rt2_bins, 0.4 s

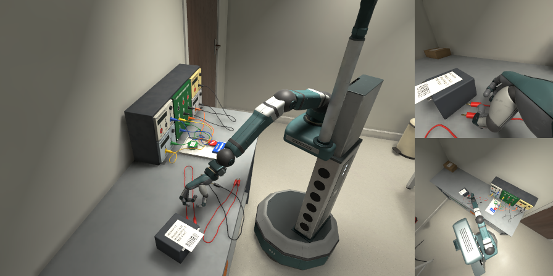R 125 831 54, -45 54 -71, 77 64 0, 11, tips 17 28 107, 17 66 108, 7 44 75. Base. Camera -386 1242 857, 59 -56 -58, -69 -72 0

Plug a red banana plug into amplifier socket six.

0 128 128 121 128 128 128 224 128 128 128 128 128 128 128 128 128 128 128 128
